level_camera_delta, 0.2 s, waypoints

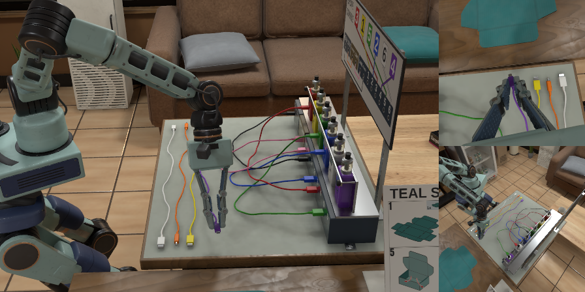R -30 773 951, 7 91 -42, -99 0 -17, 12. Base. Camera 1623, -1 52 85, 100 3 0

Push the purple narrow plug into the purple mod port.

R553469511500457500495 B500500500
